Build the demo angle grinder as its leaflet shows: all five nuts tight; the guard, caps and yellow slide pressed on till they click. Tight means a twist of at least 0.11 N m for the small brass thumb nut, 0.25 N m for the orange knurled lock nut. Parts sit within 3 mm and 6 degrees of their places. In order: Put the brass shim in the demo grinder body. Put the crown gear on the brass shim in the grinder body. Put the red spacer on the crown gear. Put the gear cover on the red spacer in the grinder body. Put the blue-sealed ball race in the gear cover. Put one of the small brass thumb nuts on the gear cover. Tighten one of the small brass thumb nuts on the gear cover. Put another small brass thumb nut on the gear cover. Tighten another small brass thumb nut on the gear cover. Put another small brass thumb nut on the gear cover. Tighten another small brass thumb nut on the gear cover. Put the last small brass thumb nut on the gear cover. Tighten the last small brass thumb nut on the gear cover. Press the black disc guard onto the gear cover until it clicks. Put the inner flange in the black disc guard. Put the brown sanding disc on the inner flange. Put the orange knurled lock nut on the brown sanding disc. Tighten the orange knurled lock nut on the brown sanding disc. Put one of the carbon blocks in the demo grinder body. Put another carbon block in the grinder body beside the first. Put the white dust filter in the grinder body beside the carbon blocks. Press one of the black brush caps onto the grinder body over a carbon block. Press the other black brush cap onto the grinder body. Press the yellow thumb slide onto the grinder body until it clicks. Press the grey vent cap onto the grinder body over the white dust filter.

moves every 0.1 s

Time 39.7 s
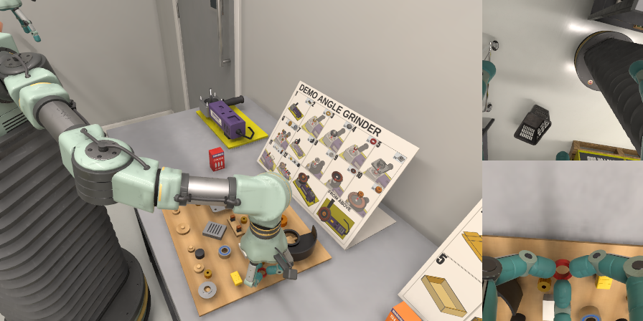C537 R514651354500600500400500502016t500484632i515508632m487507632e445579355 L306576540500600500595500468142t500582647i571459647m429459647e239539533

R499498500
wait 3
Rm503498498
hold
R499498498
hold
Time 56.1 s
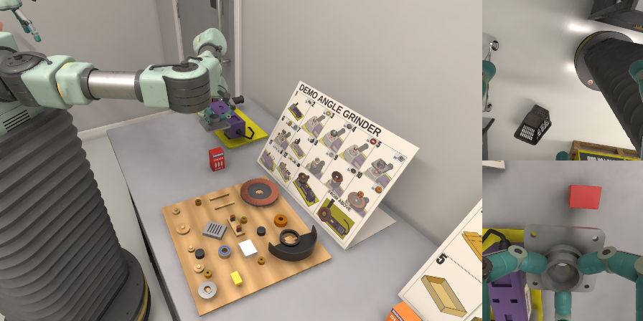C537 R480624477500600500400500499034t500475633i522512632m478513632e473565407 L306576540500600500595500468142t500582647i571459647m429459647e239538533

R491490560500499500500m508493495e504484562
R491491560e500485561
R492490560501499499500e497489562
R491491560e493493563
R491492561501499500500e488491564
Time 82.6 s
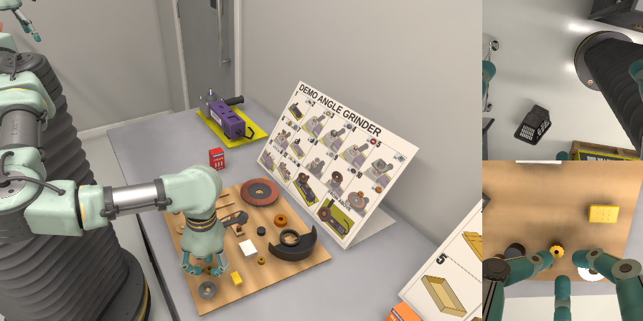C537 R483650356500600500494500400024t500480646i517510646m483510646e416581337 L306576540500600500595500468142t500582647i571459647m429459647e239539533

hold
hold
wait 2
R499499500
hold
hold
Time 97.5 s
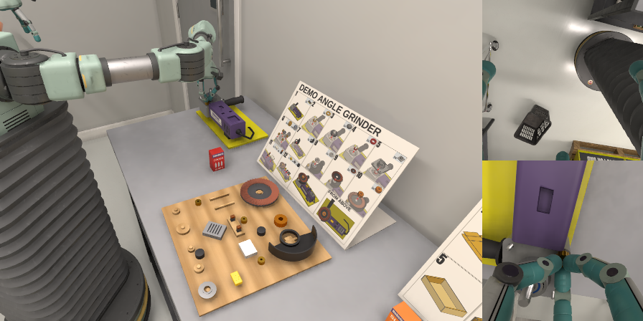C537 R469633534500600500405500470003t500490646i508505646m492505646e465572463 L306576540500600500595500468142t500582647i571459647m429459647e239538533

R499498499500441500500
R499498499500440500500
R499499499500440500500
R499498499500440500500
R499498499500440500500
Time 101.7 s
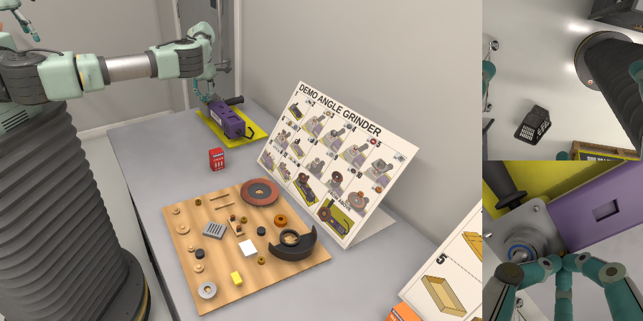C537 R468634534501600501445501417001t500491647i508503646m494505646e465570463 L305576540500600500595500468142t500582647i571459647m429459647e239539533

R501509497499561501500
R500509497499561501500i502508503m492498503
R500508497499560500500
R500508497499560500500i502509504
R500508498499561500500m492499503
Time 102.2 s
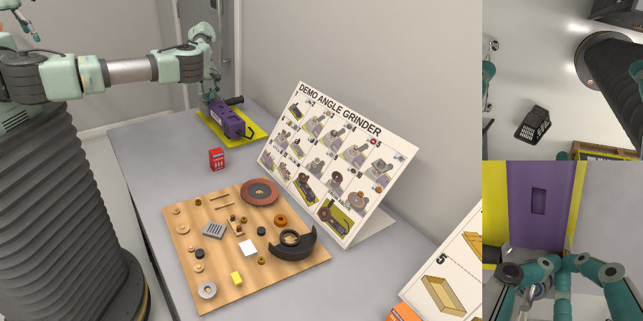C537 R469634534500600501400500498001t500490647i507503646m493504646e465573463 L306576540500600500595500468142t500582647i571459647m429459647e239539533

R500508498499561500500i503510504m491499503
R499508498499561500500i503511504
R499508498500561500500i504511504m491500503
R499508498500561500500i504512504
R501507499499557500500i505512504m491501504
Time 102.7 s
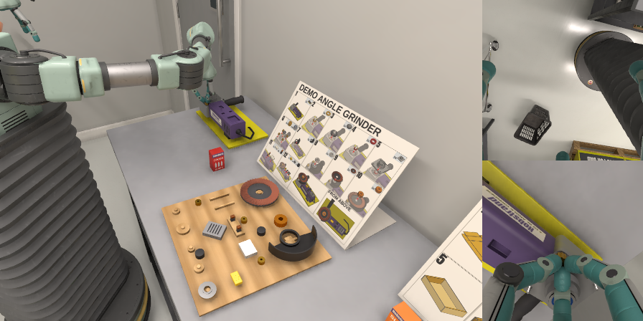C537 R468634534501600501442499582005t500490647i509510648m493504646e464577462 L305576540500600500595500468142t500582647i571459647m429459647e239539533

R503502499499539501500i503505502
R502496499499516501500i499494498
R502494498499484500500i498492498
R501495498500459500500i498494498m491502504
R500496497500445500500m501501500
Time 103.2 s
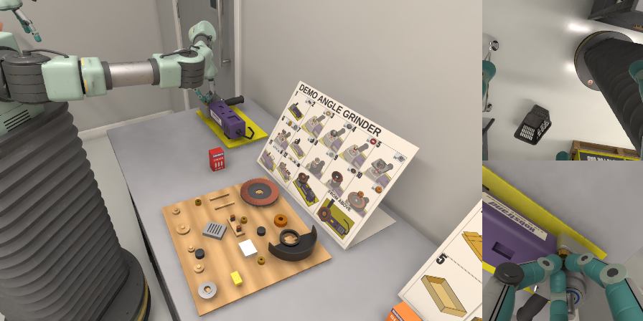C537 R469633533500600500435500576008t500491647i509506647m484501649e464577463 L306577540500600500595500468142t500582647i571459647m429459647e239539533

R498498498500441500500m502501499
R497498500500440500500m505505499
R498499501500440500500m503504499
R499498500500440500500m503502499
R500499499500440500500m502500499
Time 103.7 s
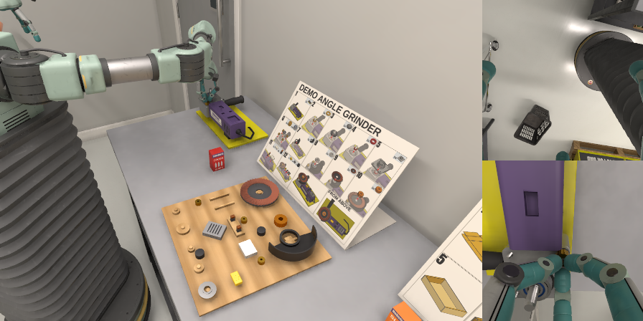C537 R469633534500600500401500490004t500491647i509505647m490506647e465573463 L306577541500600500595500468142t500582647i571459647m429459647e239539533

R500498498500440500500
R499498498500440500500
R499498498501440500500
R499499499501440500500
R499499499500440500500
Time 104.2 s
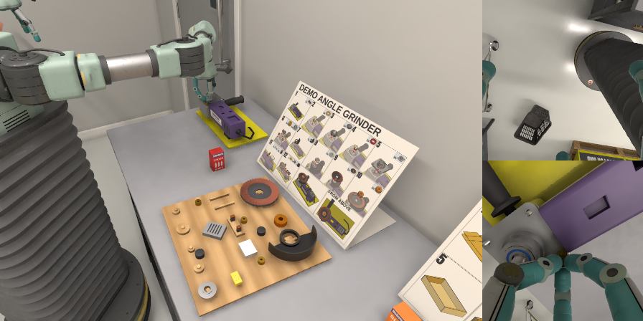C537 R469633534500600500453500412004t500491647i509505647m491505647e465569463 L306576540500600500595500468142t500582647i571459647m429459647e239539533

R499498499500440499500
R499498499500440500500
R499498499500440500500
R499499499500440500500
R499498499500440500500
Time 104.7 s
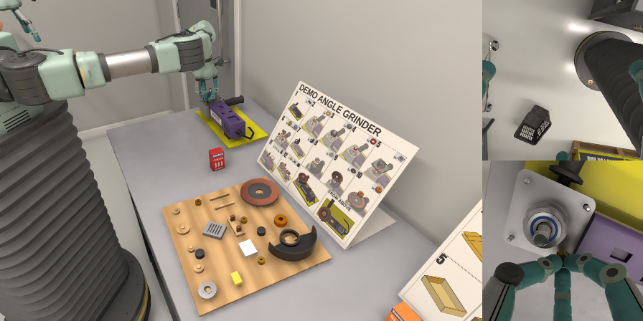C537 R469633534500600500547500411004t500491647i509505647m491505647e465566463 L306576540500600500595500468142t500582647i571459647m429459647e239539533

R499498499500441500500
R499499499500441500500
R499499499500440500500
R499499499500440500500
R500498499500440500500
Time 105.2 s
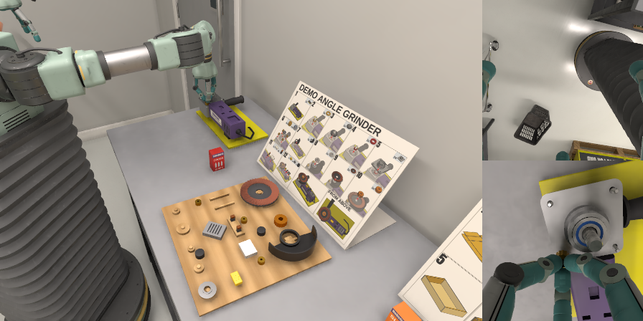C537 R469633534500600500599500488004t500491647i509505647m491505647e465563463 L306576540500600500595500468142t500582647i571459647m429459647e239539533

R499498499500440500500
R499498499500440500500
R498499499500444500500i501499500
R499499499500462500500
R499498499500482500500
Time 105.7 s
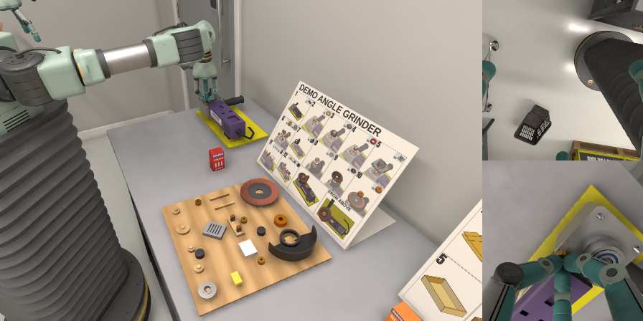C537 R469633534500600500577500564003t500491646i508505647m491505647e464561464 L306577540500600500595500468142t500582647i571459647m429459647e239539533

hold
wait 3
R499499499
hold
R499500498
hold
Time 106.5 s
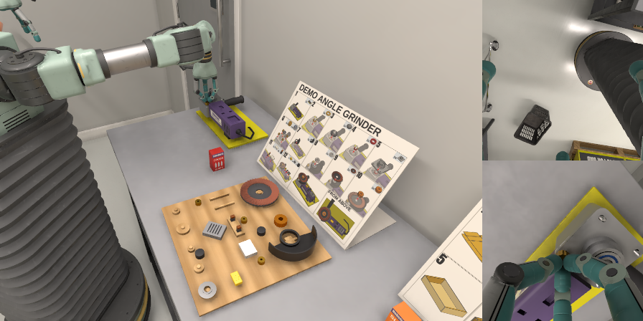C537 R469633533500600500576500565003t500491646i508505647m491505647e464561463 L306577540500600500595500468142t500582647i571459647m429459647e239539533

hold
R499498499
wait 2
R499505499
R499511499500503500500
R499511499500521500500
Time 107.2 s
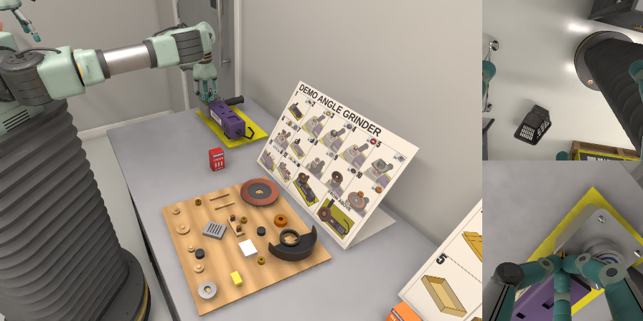C537 R469634534500600501578499563003t500491646i507504645m490505647e464562464 L306576540500600500595500468142t500582647i571459647m429459647e239539533

R499509497499542500500m502500499
R499509497499556501500
R500509497499560501500i502501502
R501509498499561501500i503504502m501495499
R501509498499561501500i503505503
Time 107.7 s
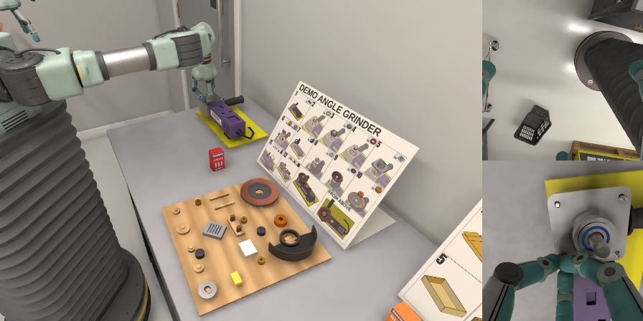C537 R468634534501600501598500479003t500490647i507501645m492508646e465564464 L305576540500600500595500468142t500582647i571459647m429459647e239539533

R501508498499561501500i503506503m501494500
R500508498500560501500i503507504m501493500
R500508498500560501500i504508504
R500509498500560500500i504508504m501493500
R501509498499561500500i504509504m501493499e499515502 Le501501501
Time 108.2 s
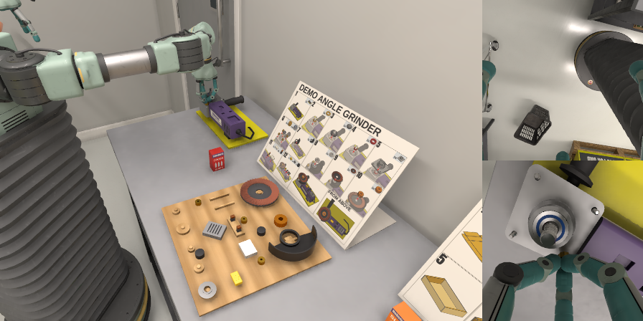C537 R468634534500600501538501408002t500490647i507502645m492506647e465566463 L305576540500600500595500468142t500582647i571459647m429459647e239539533

R501509497499561500500m501493499
R501509497500561501500i504509504
R501509497500561501500i505510504
R501509497500561500500m500494499
R502509497499561500500i504511504m500499499
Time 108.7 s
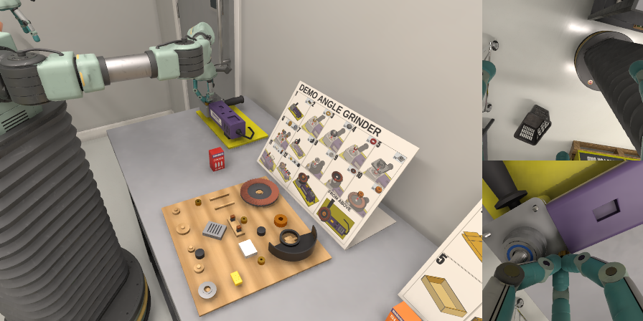C537 R468634534501600502445502417001t500490647i508502645m492502647e465570463 L305576540500600500595500468142t500582647i571459647m429459647e239539533

R501509497498561501500i505512505m500501500
R500508497499561501500
R500508496499561501500i506512506m501502500
R499508496499560501500i506513506
R499508496499560501500
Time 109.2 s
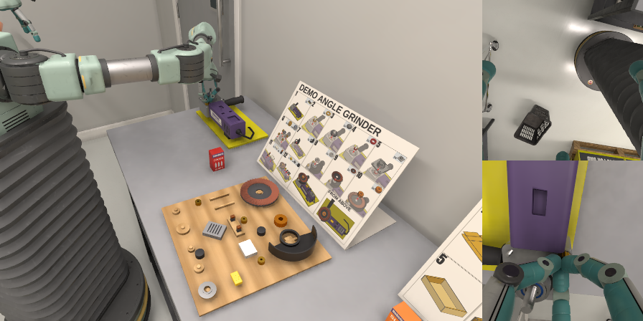C537 R469634534500600501400500498002t500490647i506503645m490503647e465573463 L306576540500600500595500468142t500582647i571459647m429459647e239539533

R498508497499561500500
R498508497499561500500i508514506m503502499
R497508498499561501500
R498508498500560501500i509514506m503502499
R500507498499557501500i510514507
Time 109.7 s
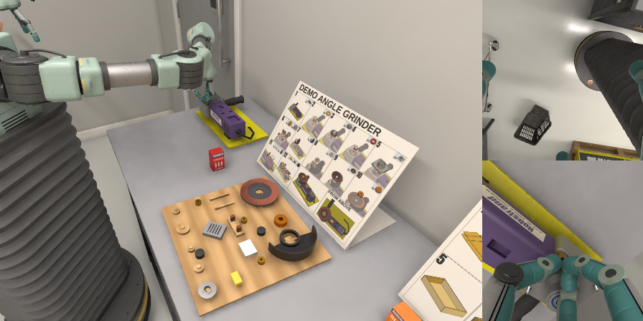C537 R468634533501600501442499581006t500490647i510508648m497511646e464577462 L305576540500600500595500468142t500582647i571459647m429459647e239539533

R502502498499540501500i509511506
R503496499498517501500i498496498m495493500
R503495499499485500500i494490496m494492501
R503495498499460500500i495491496m493492501
R502496498499444500500m492491500
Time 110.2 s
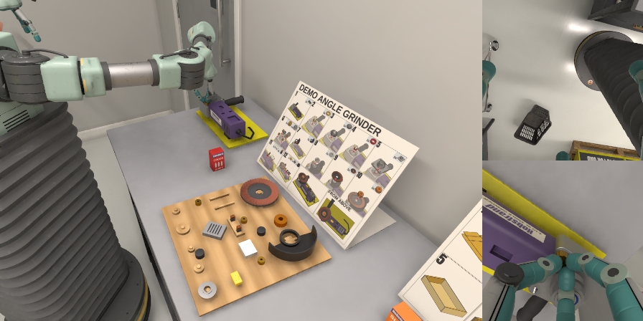C537 R469633533500600501436499577004t500491646i510506648m493505647e465577462 L306576540500600500595500468142t500582647i571459647m429459647e239539533

R501498498499440500500
R499498500500440500500i499499499m498499500
R499498499500440499500m500501500
R499498499500440499500m501502500
R499498498500440500500m502502500
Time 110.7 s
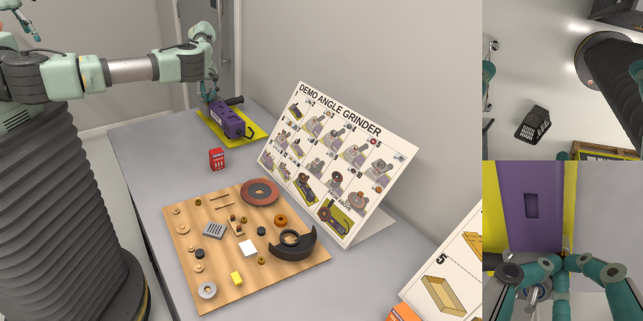C537 R469633534500600500401500490003t500491646i508505646m491504647e465573462 L306577540500600500595500468142t500582647i571459647m429459647e239539533

R499498499500440500500m501501500
R499498499500440500500
R499499499500440500500
R499499499500440500500
R499499499500440500500
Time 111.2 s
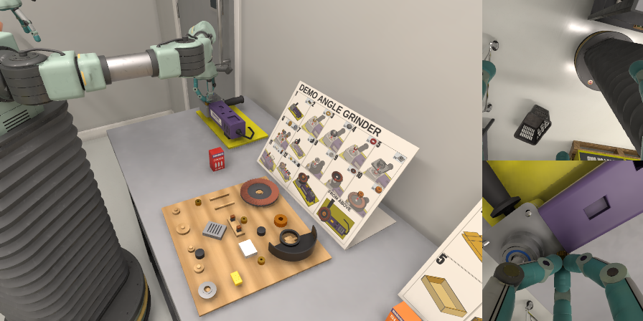C537 R469633533500600500453500412003t500491646i508505646m492505647e465569463 L306576540500600500595500468142t500582647i571459647m429459647e239539533

R499498499500440500500
R499498499500440500500
R499498499500440500500
R499499498500440500500
R499498499500440500500
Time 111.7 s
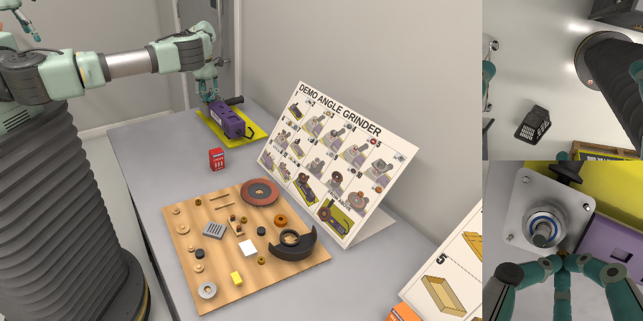C537 R469633533500600500546500411003t500491646i508505646m492505647e465566463 L306576540500600500595500468142t500582647i571459647m429459647e239539533

R499498499500440500500
R499498499501440500500
R499499498500441500500
R499499498500441500500
R499499499500440500500
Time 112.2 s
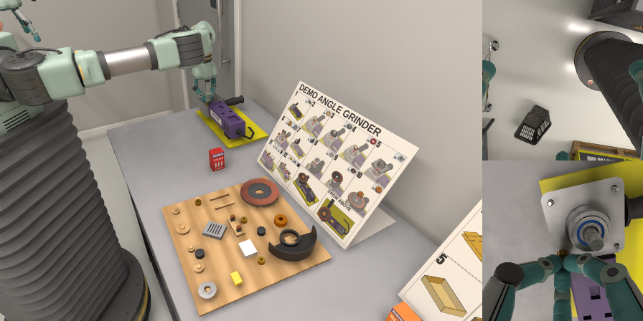C537 R469633533500600500599500488003t500491646i508505646m492505647e465563463 L306576540500600500595500468142t500582647i571459647m429459647e239539533

R499498499500440500500
R499498499500440500500
R499498499500444500500
R499499500500461500500
hold
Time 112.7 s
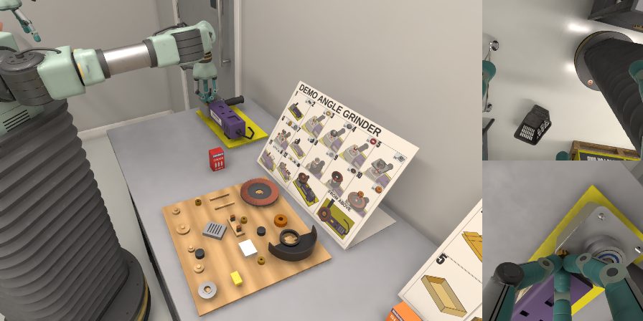C537 R469633533500600500577500564003t500491646i508505646m492505647e465561463 L306576540500600500595500468142t500582647i571459647m429459647e239539533

R499499499
hold
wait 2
R499505499
R499511499500503500500
R499511499500521500500
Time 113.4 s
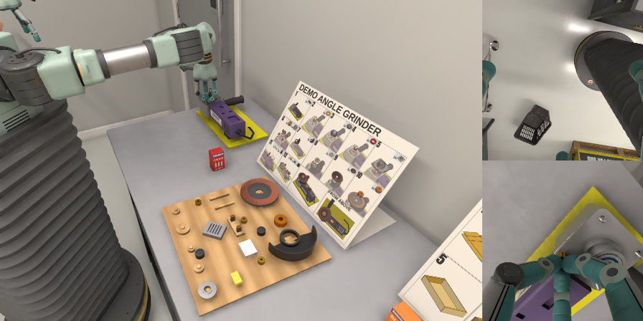C537 R469634534500600501578499563002t500491646i507504645m491505647e464562464 L306576540500600500595500468142t500582647i571459647m429459647e239539533

R499509497499542500500
R499509498499556501500i502501502m501500500
R499509498499560501500
R501509499499561501500i502504503m501497500
R502509499499561501500i503506503
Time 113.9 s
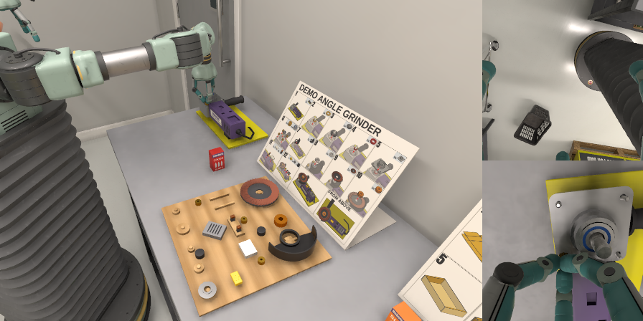C537 R468634534500600501598500479003t500490647i507501645m491507647e464564464 L305576540500600500595500468142t500582647i571459647m429459647e239539533

R501509498499561501500m501496500
R501508498500561500500i504507504
R501508497500561500500i504508504m501496500
R501509497500560500500i504509504m501495500
R501509497499560501500i504510504
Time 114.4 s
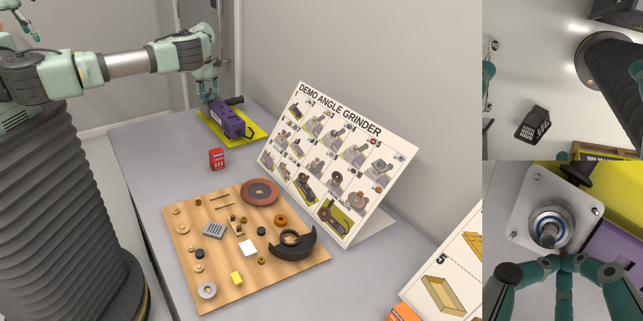C537 R468634534500600501538501408003t500490647i507501645m492507647e465566463 L305577540500600500595500468142t500582647i571459647m429459647e239539533

R501509497499561501500m501494499
R501509497499561500500i504511504
R500509497500561500500i504512504e500515499
R500509497500561500500m500494499e499516500 Le500498499
R503509496499561501500i503512504m500499500
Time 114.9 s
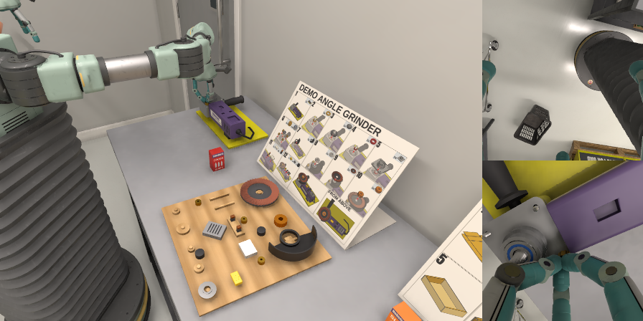C537 R468634534501600502445502416001t500491647i508502645m492503647e465570463 L305577540500600500595500468142t500582647i571459647m429459647e239539533

R501509497498561502500t500499500i503513505m500501500
R500508496499561501500i504514505m500502500
R499508496499561501500
R499508496499561501500i505514506m501502500
R498508496499561501500i505515506
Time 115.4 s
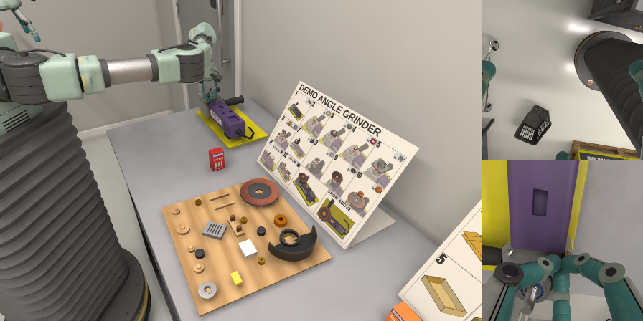C537 R469634534500600501400500499002t500490646i507503645m490504647e465573463 L306576540500600500595500468142t500582647i571459647m429459647e239538533

R498508497499561501500i506515506m502502500
R497508498499561501500i507516506
R497508498499560501500m503502499
R497508498499560500500i508517506
R500507498499557500500
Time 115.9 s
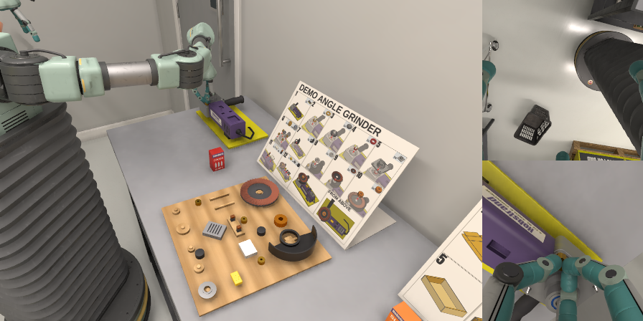C537 R468635533501600501441500581008t500490646i510511649m497511646e465577462 L305576540500600500595500468142t500582647i571459647m429459647e239538533

R503502499499540501500i510514506m500496499
R503495499499517501500i498494498m496496501
R503494499499485501500t500500501i495488496m494494501
R502494499499460500500i495488496
R501496498499445500500m493495501
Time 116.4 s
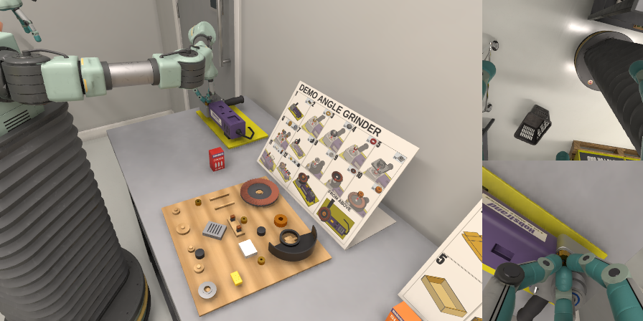C537 R469634533500600500436500577003t500490647i509507647m494504646e465576462 L306577540500600500595500468142t500582647i571459647m429459647e239538533

R499498498500441500500m494496501
R498498499500440500500
R499498499500440500500m498500501
R499498499500440500500m502503500
R499499499500440500500
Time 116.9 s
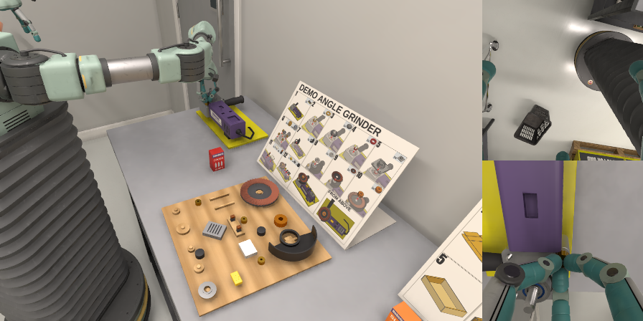C537 R469633533500600500401500490004t500490647i509505647m490504647e465572462 L306576540500600500595500468142t500582647i571459647m429459647e239538533

R499499499500440500500
R499498499500440500500
R499498499500440500500
R499498499500440500500
R500499499500440500500
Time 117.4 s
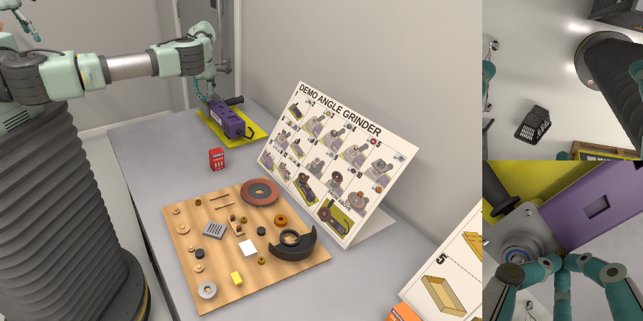C537 R469633533500600500453500412004t500490647i509505647m491505647e465569463 L306576540500600500595500468142t500582647i571459647m429459647e239538533

R499499499500440500500
R499498499501440500500
R499498498501440500500
R500498498500440500500
R499499499500440500500
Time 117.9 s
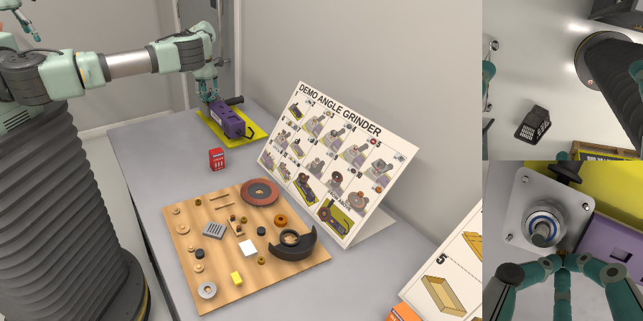C537 R469633533500600500546500411004t500490647i509505647m491505647e465566463 L306576540500600500595500468142t500582647i571459647m429459647e239538533

R499499499500440500500
R499498499500440500500
R499498499500440500500
R499499499500440500500
R499499499500441500500
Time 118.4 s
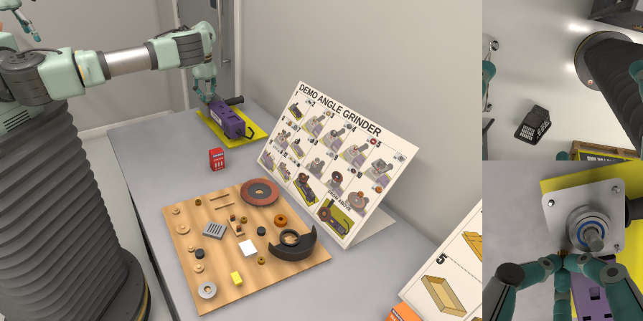C537 R469634533500600500599500488004t500490647i509505647m491505647e465563463 L306576540500600500595500468142t500582647i571459647m429459647e239538533

R499498499500441500500
R499498499500440500500
R499498499500443500500
R499499500500461500500
hold
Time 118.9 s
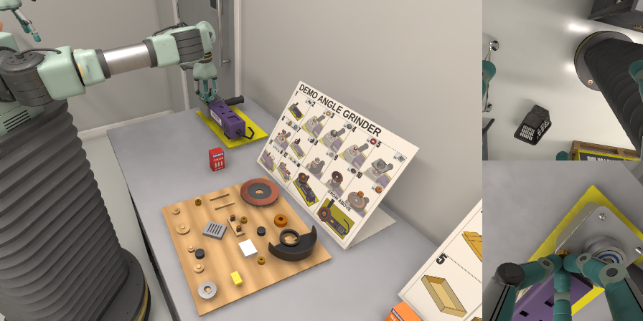C537 R469633533500600500577500564003t500490647i508505647m491505647e464561464 L306577540500600500595500468142t500582647i571459647m429459647e239538533

hold
hold
R499505498500500500500
R499511498500504500500
R499511498500522500500
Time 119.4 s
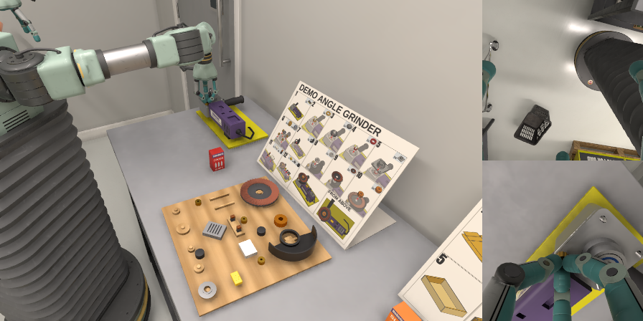C537 R469634534500600501578499562002t500490647i508504646m492504646e464562464 L306576540500600500595500468142t500582647i571459647m429459647e239538533

R499510498500544500500
R499509498499558501500
R499509498499562501500t500500499m500500501
R501509499499563501500i501504502
R501509499499564501500t500501499i502505502m499498502
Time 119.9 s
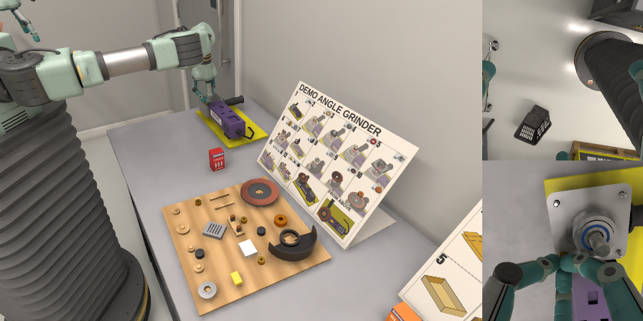C537 R468634533500600500597500476002t500490647i507501645m493506645e464564464 L305577540500600500595500468142t500582647i571459647m429459647e239538533

R501509499500564501500t500501500i502506502
R500509498500563500500i502507503
R500509498500563500500i502507503m498498503
R500509498500563500500i502507503
R500509498500563501500i502507503m495496503
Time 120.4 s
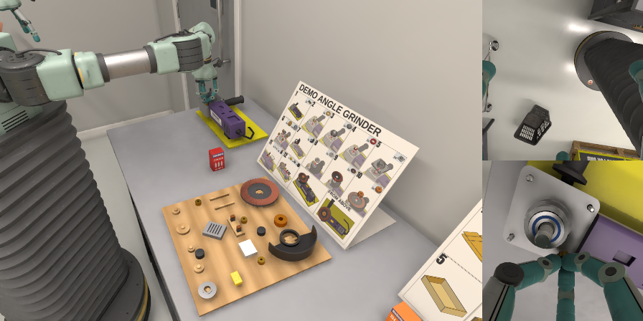C537 R468634534500600501531501405002t500490647i508503646m496508646e465566463 L305576540500600500595500468142t500582647i571459647m429459647e239538533

R501510498500563501500i501508502m495496502
R500510498499564501500m494496502
R500511498499560500500i501509502m493496502
R499515498499541500500m492495503
R498519497499520500500i500510503m491495503
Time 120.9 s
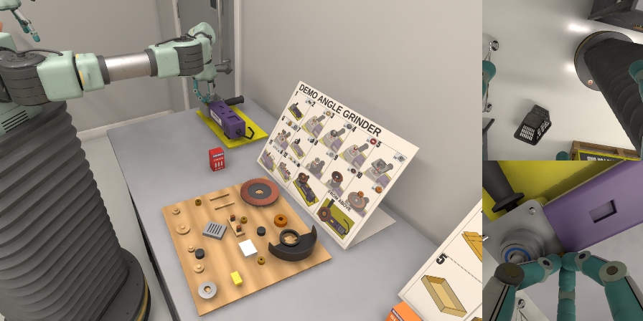C537 R469634534500600501451501413003t500490647i509502646m496508646e465569463 L305576540500600500595500468142t500582647i571459647m429459647e239538533

R498522497i500511503
R498524497499504500500m489494504
R499524497499519501500i499512504m488494504
R499524498498537501500i499513504m487494504
R499524498498550502500m486494504
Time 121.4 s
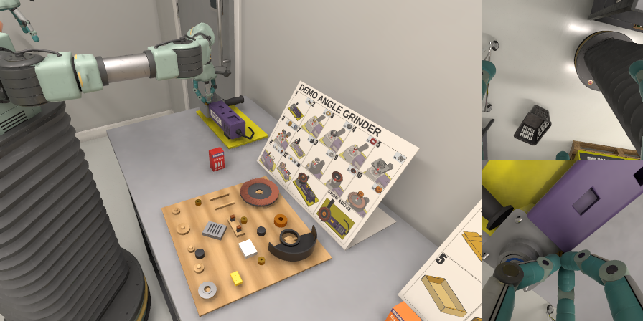C537 R469635533501600501425502434002t500490647i510500645m496507645e465570463 L305576540500600500595500468142t500582647i571459647m429459647e239538533

R499524498498554502500i499515505m485493505e498520500
R499524497499555501500t500501500e499521498
R499523497499554501500m484494505e499520500
R499523497498554501500i500517506m483495505e498519499
R500522498498551502500i500519506m482496505
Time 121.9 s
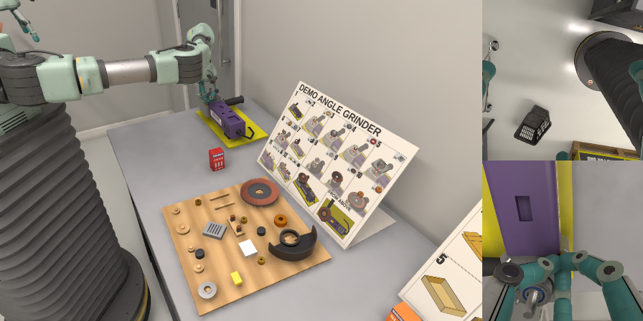C537 R468635533501600502401501515000t500491646i508499645m495503645e465574463 L305576540500600500595500468142t500582647i571459647m429459647e240539533

R500514499498536501500i501520506m482496506
R500506499m482497506
R501496500499505501500t500501500i502522506m482498506
R501489500i502521505
R500489499i503509502m490502503
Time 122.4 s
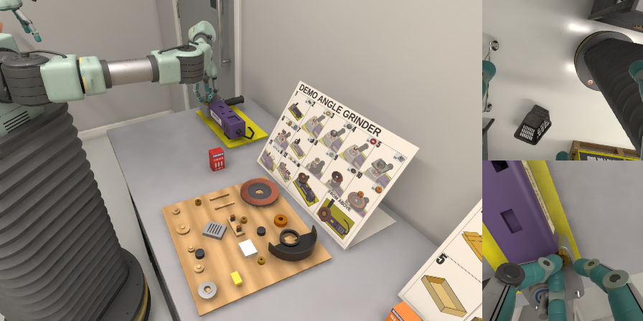C537 R469633534499600499407500537015t500491647i508520651m485500649e465574463 L306577541500600500595500468142t500582647i571459647m429459647e239538533

Ri500492498m491500502
Ri499488497m494500501
Ri499488497m497500500
Ri500492498m501501499
Rm503502499
